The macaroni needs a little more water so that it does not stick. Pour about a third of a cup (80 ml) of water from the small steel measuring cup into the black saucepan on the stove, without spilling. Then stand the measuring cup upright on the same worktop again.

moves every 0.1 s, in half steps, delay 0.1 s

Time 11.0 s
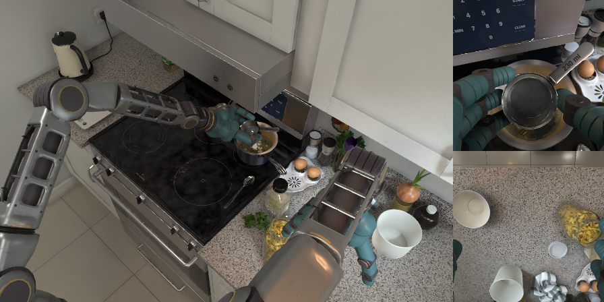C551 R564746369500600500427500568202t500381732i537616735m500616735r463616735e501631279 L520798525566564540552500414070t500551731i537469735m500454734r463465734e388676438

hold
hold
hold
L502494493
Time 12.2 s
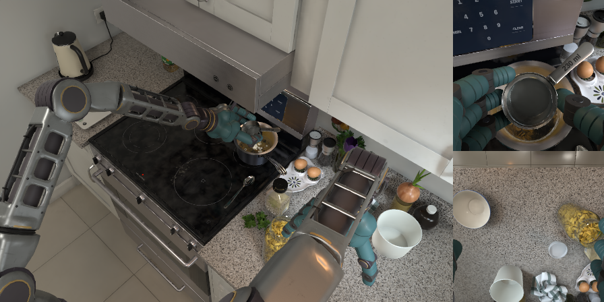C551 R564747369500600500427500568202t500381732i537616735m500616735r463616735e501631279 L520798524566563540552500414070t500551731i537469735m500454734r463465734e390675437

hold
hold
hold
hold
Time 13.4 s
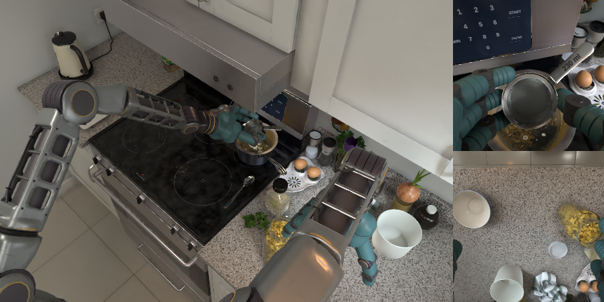C551 R564746369500600500427500568202t500381732i537616735m500616735r463616735e501631279 L524797526572555542551500414070t500551731i537469735m500454734r463465734e396675435

L509494506508498487500
L508496504509498488500
L508496504509498488500
L510496503509500488500
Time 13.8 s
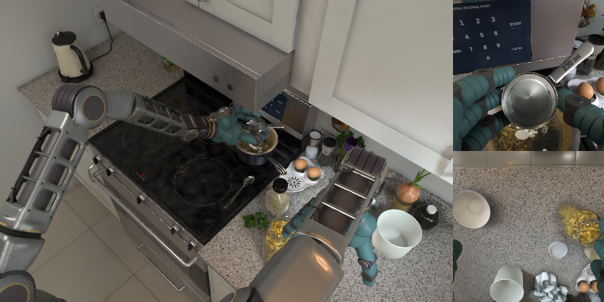C551 R564746369500600500427500568202t500381732i537616735m500616735r463616735e501631279 L527797528576545546552500414070t500551731i537469735m500454734r463465734e402679435

L508498504506500488500
L505498504506500488500
L505496504508500487500
L504496502509500488500
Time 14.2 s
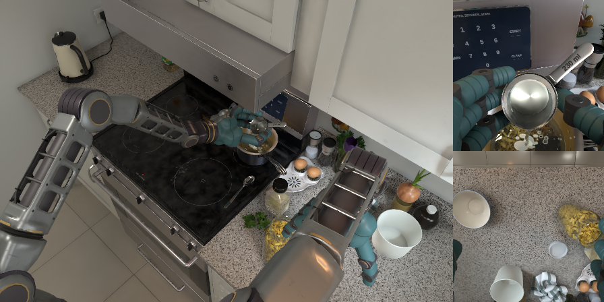C551 R565747369500600500427500568202t500381732i537616735m500616735r463616735e501631279 L529797529580536548552500414070t500551731i537469735m500454734r463465734e403684436

L506498501506500488500
L504496502506498488500
L503498500506500488500
L502498499508500487500
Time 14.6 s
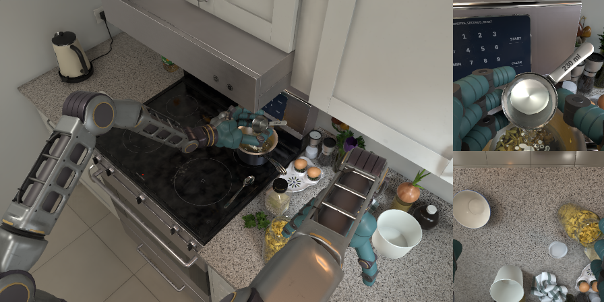C551 R565747369500600500427500568202t500381732i537616735m500616735r463616735e501631279 L531797530582528550552500415070t500551731i537469735m500454734r463465734e404689438

L501498502508500487500
L502496499508500487500
L502498499507500490500
L499496498506500491500
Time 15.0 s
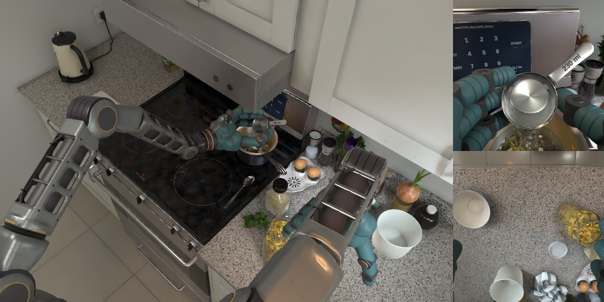C551 R565747369500600500427500568202t500381732i537616735m500616735r463616735e501631279 L531797530584518551552500414070t500551731i537469735m500454734r463465734e404695440

L499496498504500495500
hold
hold
hold
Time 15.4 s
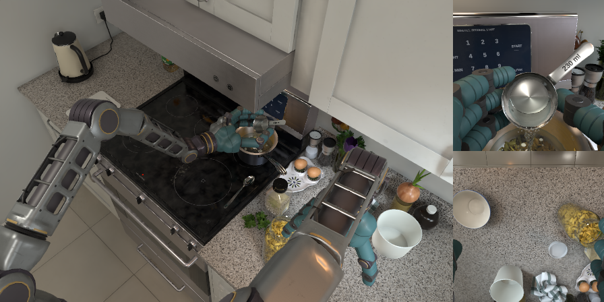C551 R564747369500600500427500568202t500381732i537616735m500616735r463616735e501631279 L531797531585514551552500414070t500551731i537469735m500454734r463465734e404697441

hold
hold
hold
L497494500
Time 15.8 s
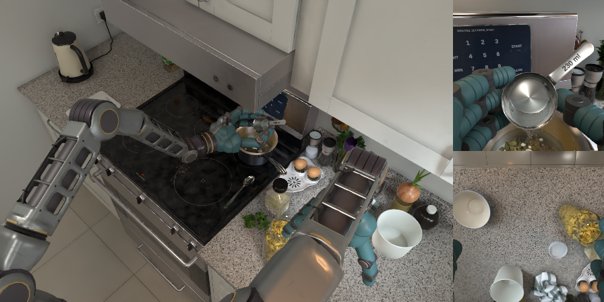C551 R565747369500600500427500568202t500381732i537616735m500616735r463616735e501631279 L532797531585515551552500414070t500551731i537469735m500454734r463465734e404697441

hold
hold
L499496498
hold
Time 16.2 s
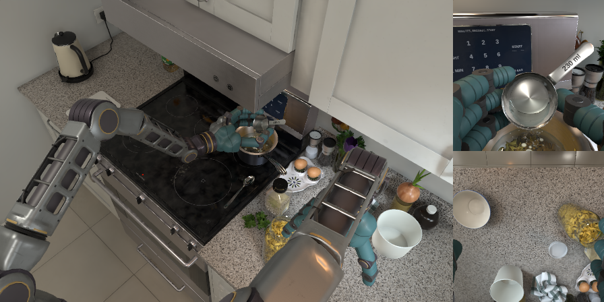C551 R564747369500600500427500568202t500381732i537616735m500616735r463616735e501631279 L531797531585515551552500414070t500551731i537469735m500454734r463465734e404697441

hold
hold
hold
hold
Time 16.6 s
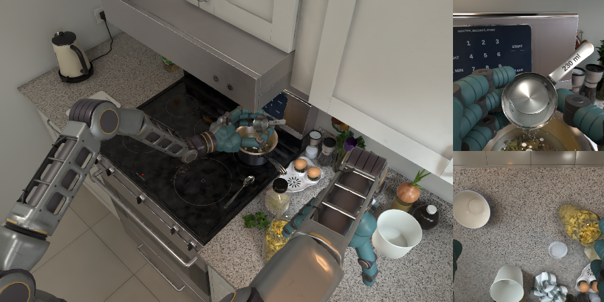C551 R565747369500600500427500568202t500381732i537616735m500616735r463616735e501631279 L531797531585515551552500414070t500551731i537469735m500454734r463465734e404697441

hold
hold
hold
hold
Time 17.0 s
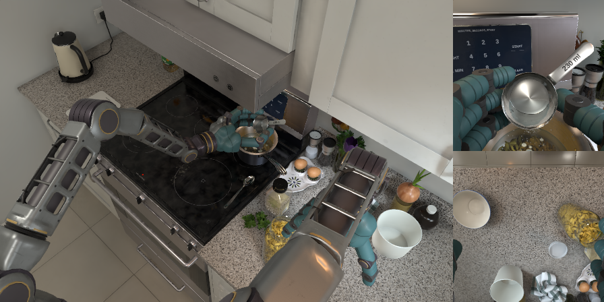C551 R565747369500600500427500568202t500381732i537616735m500616735r463616735e501631279 L531797531585515551552500414070t500551731i537469735m500454734r463465734e404697441

hold
hold
hold
hold
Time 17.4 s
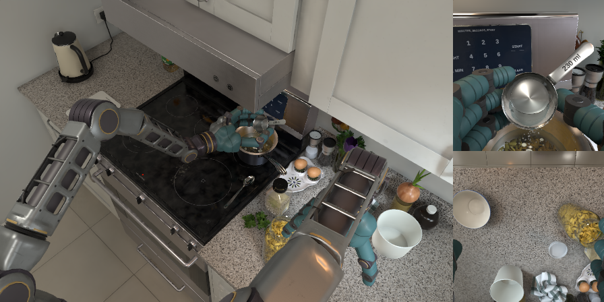C551 R564747369500600500427500568202t500381732i537616735m500616735r463616735e501631279 L531797531585515551552500414070t500551731i537469735m500454734r463465734e404697441

hold
hold
hold
hold
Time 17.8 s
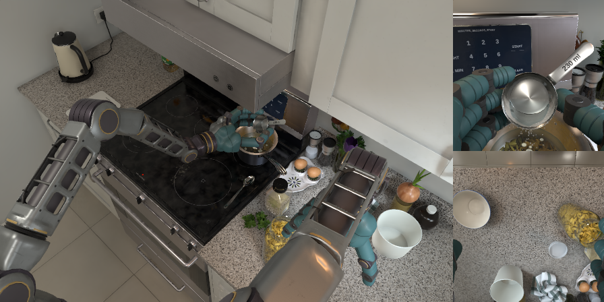C551 R564747369500600500427500568202t500381732i537616735m500616735r463616735e501631279 L531797531585515551552500414070t500551731i537469735m500454734r463465734e404697441

L498494497497500502500
L496492495495500506500
L492486493491500514500e505462486
L486486488487500522500
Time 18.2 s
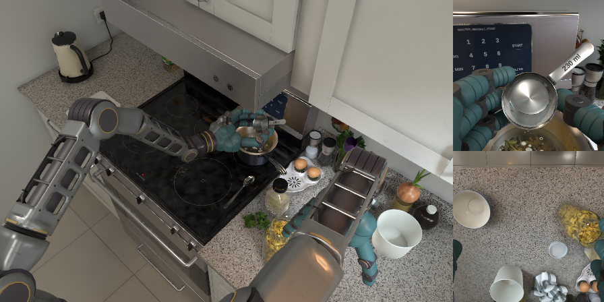C551 R564747369500600500427500568202t500381732i537616735m500616735r463616735e501631279 L531797531584518551552500414070t500551731i537469735m500454734r463465734e404692439

L474480479483500528500
L459482466481500532500
L443480451481500532500
L435482434483500530500
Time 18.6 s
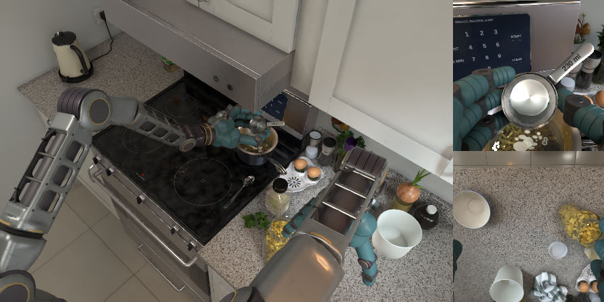C551 R565747369500600500427500568202t500381732i537616735m500616735r463616735e501631279 L525795526579539548552499415070t500551731i537469735m500454734r463465734e399674433

L436486415483502528500e476414458
L441490402485502526500e482422453
L448494394486502525500e487430452
L454500389485504524500e488438454
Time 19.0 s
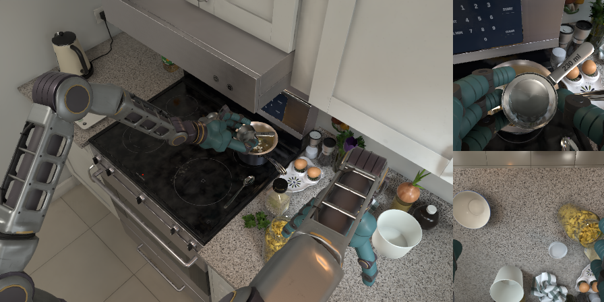C551 R564746368500600500427500568202t500381732i537616735m500616735r463616735e502631279 L512793509570557543552500415070t500551731i537469735m500454734r463465734e395656423

L457502390486504521500e492446456
L457504390487506522500e492452459
L457508387488506521500
L459508388489508518500
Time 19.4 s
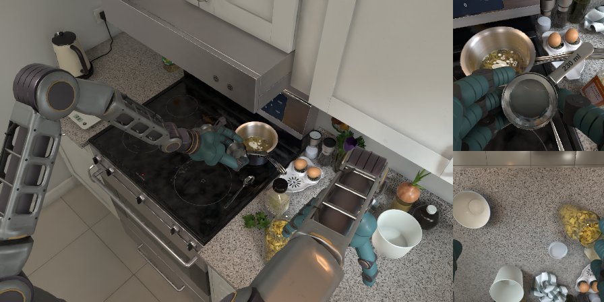C551 R565747369500600500427500568202t500381732i537616735m500616735r463616735e502631279 L503795487561570536551500414070t500551731i537469735m500454734r463465734e395644412

L459512386488510517500
L460512387489512516500
L465512386492516516500
L469512386492518513500
